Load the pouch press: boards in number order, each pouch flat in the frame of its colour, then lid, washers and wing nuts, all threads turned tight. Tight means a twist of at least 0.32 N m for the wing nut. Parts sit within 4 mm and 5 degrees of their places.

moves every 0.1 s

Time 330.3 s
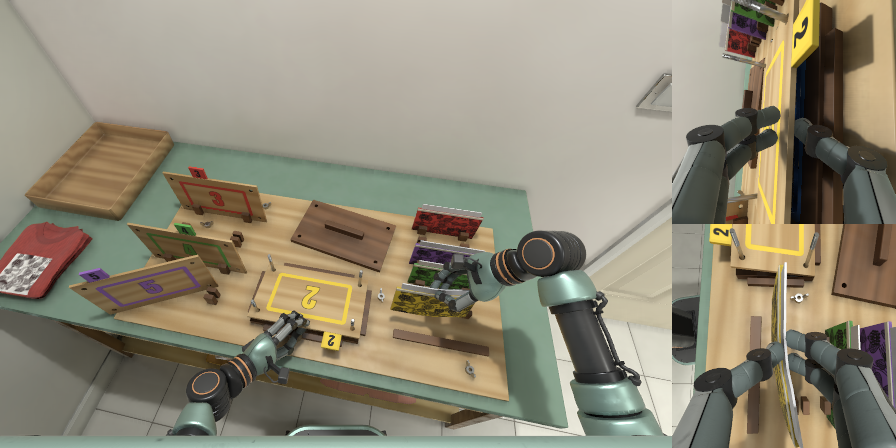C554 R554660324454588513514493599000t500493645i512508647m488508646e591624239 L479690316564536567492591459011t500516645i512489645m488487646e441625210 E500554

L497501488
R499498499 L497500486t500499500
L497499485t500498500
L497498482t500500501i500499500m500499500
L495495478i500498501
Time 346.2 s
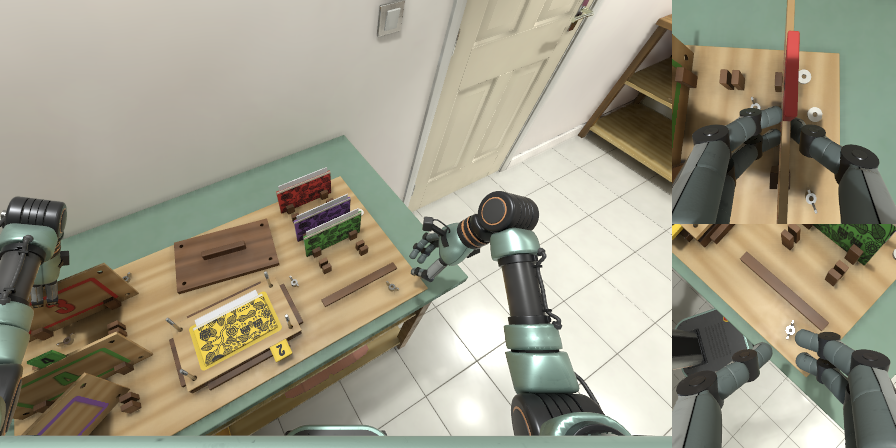C554 R546662342455589509527504596020t500481645i512518646m488518646e573627259 L342668326456587476452500587001t500510645i512491646m488492647e391608264 E500554

Lt500469481i500523488m500525486
Lt500471481
Lm500525486
Lt500472482i500523488
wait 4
L500497499
hold
hold
hold
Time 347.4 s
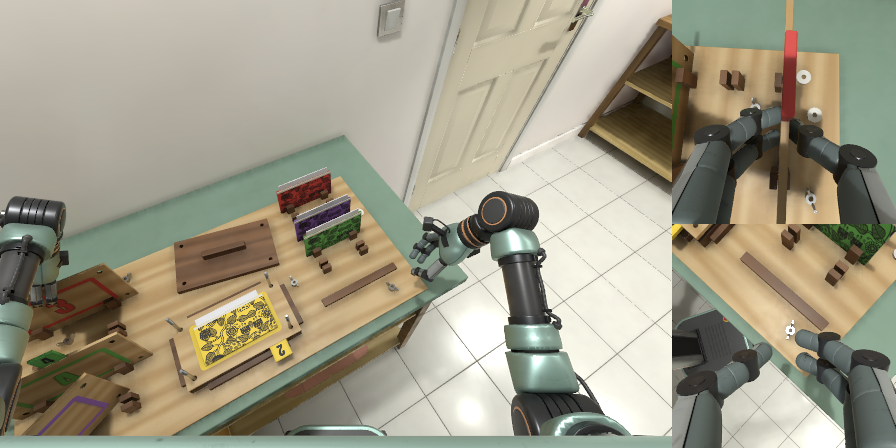C554 R546662342455589509527504596020t500481645i512518646m488518646e573627259 L342668326456587476451500587000t500509645i512492646m488492646e391608264 E500554

R508494502 L501486499
R516488505500501500500 L501472499
R524482509 L501458499501499499500
R528480510499501500500 L501448499503499496500
R525483509 L501444499506498489500
